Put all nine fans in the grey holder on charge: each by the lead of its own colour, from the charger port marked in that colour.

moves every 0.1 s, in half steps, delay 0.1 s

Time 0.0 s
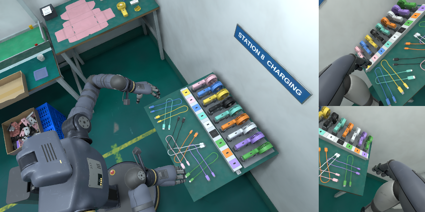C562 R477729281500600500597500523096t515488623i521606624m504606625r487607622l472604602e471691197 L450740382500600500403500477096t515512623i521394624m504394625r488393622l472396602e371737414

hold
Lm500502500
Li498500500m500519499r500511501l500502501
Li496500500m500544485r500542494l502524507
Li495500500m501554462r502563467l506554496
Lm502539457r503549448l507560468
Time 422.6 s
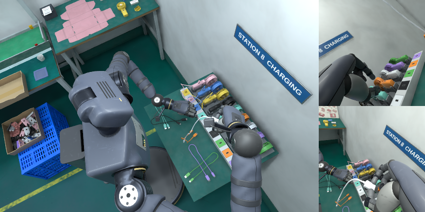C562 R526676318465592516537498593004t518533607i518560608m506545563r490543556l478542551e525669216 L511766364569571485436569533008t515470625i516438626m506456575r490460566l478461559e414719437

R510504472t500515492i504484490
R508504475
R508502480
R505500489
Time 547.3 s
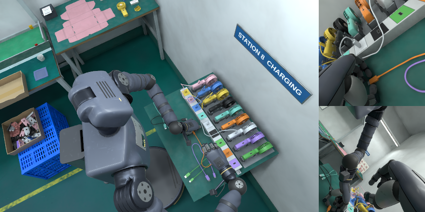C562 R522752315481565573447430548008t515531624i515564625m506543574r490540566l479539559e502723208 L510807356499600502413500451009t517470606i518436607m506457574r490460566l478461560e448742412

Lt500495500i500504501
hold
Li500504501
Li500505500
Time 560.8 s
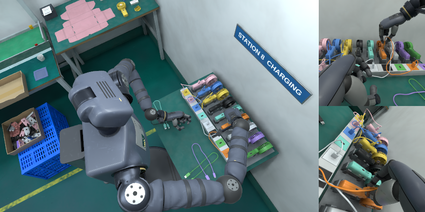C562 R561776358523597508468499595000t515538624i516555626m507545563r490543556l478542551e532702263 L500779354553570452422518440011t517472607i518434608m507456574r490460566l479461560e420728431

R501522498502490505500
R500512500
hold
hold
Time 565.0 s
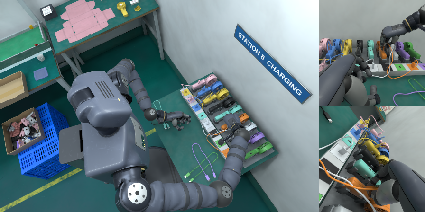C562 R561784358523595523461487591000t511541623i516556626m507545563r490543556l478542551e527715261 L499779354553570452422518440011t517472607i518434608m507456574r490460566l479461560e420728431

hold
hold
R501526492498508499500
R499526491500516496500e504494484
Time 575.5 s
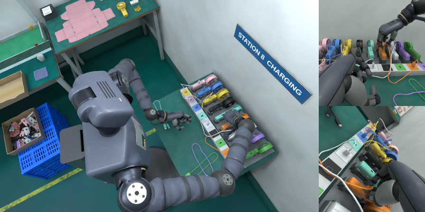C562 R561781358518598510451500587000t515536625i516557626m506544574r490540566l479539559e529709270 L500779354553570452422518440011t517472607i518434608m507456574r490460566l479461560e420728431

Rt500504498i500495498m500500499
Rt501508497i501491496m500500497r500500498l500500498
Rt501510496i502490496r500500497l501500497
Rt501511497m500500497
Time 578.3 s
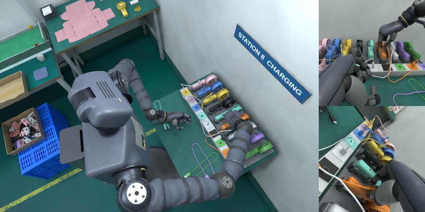C562 R561782359520597514456496590000t514538624i517555625m506545563r490543556l478542551e528710268 L500779354553570452422518440011t517472607i518434608m507456574r490460566l479461560e420728431

R501504498502506496500
R501504498502514494500
R501504498500518494500
R500504500500516496500
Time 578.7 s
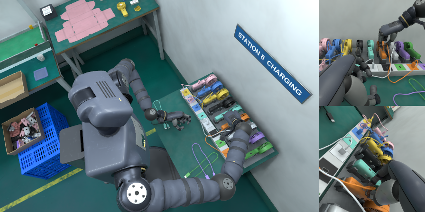C562 R562782359523596514460496592000t514538624i517555625m506545563r490543556l478542551e529710266 L500779354553570452422518440011t517472607i518434608m507456574r490460566l479461560e420728431

R501506498500510500500
R503508499498504504500
hold
R501508498
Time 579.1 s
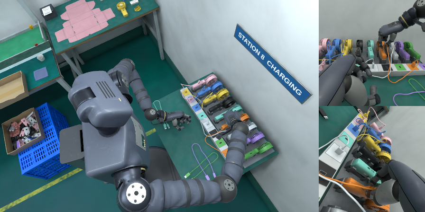C562 R562782359524596511468497595000t514538624i517555625m506545563r490543556l478542551e529709265 L500779354553570452422518440011t517472607i518434608m507456574r490460566l479461560e420728431

Re502498501
hold
hold
R500504496501496498500
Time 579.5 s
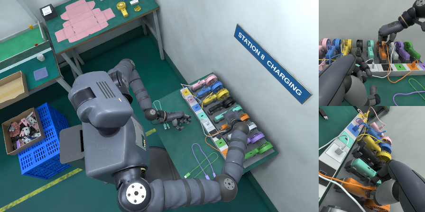C562 R562783359524596511468497595000t514538624i517555625m506545563r490543556l478542551e530708265 L500779354553570452422518440011t517472607i518434608m507456574r490460566l479461560e420729431

R500504496502492496500
R499502497502488494500
R499502497502488494500
R499502497502492496500
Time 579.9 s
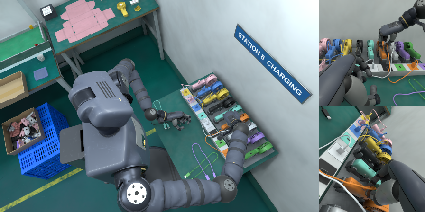C562 R561782359525596514463497593000t514538624i517555625m506545563r490543556l478542551e529709264 L500779354553570452422518440011t517472607i518434608m507456574r490460566l479461560e420728431

R501502498
hold
hold
Rt505509497
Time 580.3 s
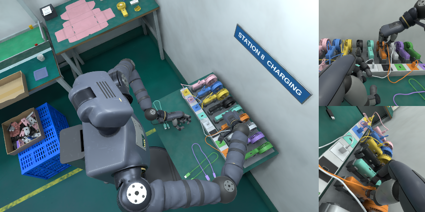C562 R561782359526595515460497591000t514538624i517555625m506545563r490543556l478542551e529710264 L500779354553570452422518440011t517472607i518434608m507456574r490460566l479461560e420728431

hold
Rt505509497
hold
hold
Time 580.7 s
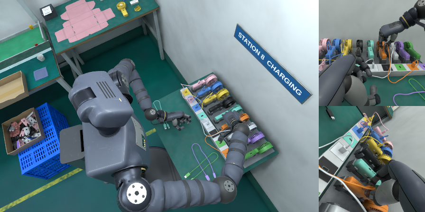C562 R561782359526595515460497591000t516537624i517555625m506545563r490543556l478542551e529710264 L500779354553570452422518440011t517472607i518434608m507456574r490460566l479461560e420728431

hold
hold
hold
hold
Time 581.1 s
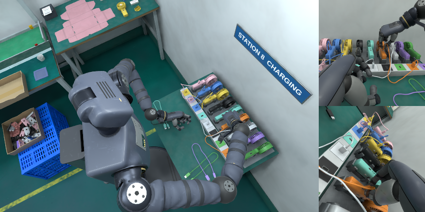C562 R561782359527595515460497591000t517537624i517555625m506545563r490543556l478542551e529710264 L500779354553570452422518440011t517472607i518434608m507456574r490460566l479461560e420728431

R503502499498494504500t506509497
R503502499498490506500t508509497
R502504501498488506500t508509497
R501504503498490506500t504508497
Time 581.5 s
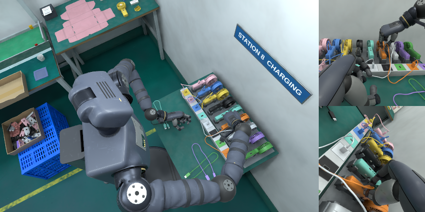C562 R562782359524596515456496590000t521537624i517554625m506545563r490543556l478542551e529710265 L500779354553570452422518440011t517472607i518434608m507456574r490460566l479461560e420728431

R501504503498494504500t500508498i501493498
Rt495508498i501494498
R500502500
hold
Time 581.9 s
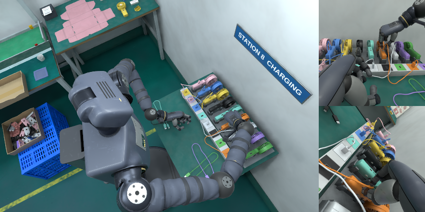C562 R562783359521597516452496588000t524537624i517553625m506545563r490543556l478542551e528711268 L500779354553570452422518440011t517472607i518434608m507456574r490460566l479461560e420728431

hold
Rt494508497
Rt490509497
Rt489509497
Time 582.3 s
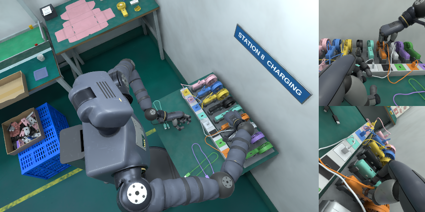C562 R562783359521597516452496588000t521537624i517554625m506545563r490543556l478542551e528711268 L500779354553570452422518440011t517472607i518434608m507456574r490460566l479461560e420728431

hold
hold
Rt502508497
hold
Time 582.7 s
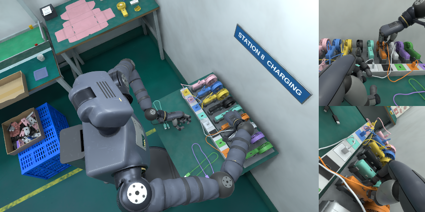C562 R562783359521597516452496588000t511538624i517555626m506545563r490543556l478542551e528711268 L500779354553570452422518440011t517472607i518434608m507456574r490460566l479461560e420728431

hold
hold
Rt508507498
Rt510507498
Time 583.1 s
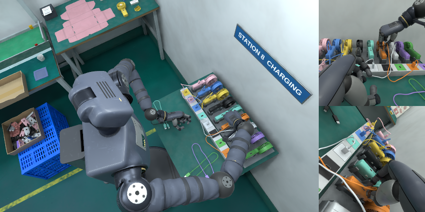C562 R562783359521597516452496588000t512538624i517555626m506545563r490543556l478542551e528711268 L500779354553570452422518440011t517472607i518434608m507456574r490460566l479461560e420728431

Rt511507498
Rt508507498
Rt502507498i501493498
Rt496506498i501495498
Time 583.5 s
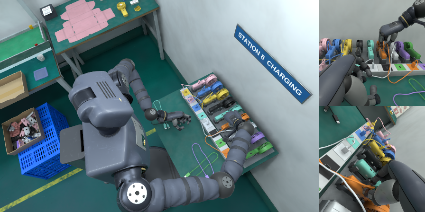C562 R562783359521597515452496588000t523537624i517554625m506545563r490543556l478542551e528711268 L500779354553570452422518440011t517472607i518434608m507456574r490460566l479461560e420728431

hold
hold
hold
hold
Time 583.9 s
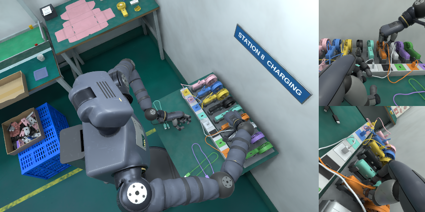C562 R562783359521597515452496588000t520537624i517555625m506545563r490543556l478542551e528711268 L500779354553570452422518440011t517472607i518434608m507456574r490460566l479461560e420728431

Rt497506498
Rt494507498
Rt493507497
Rt494507497
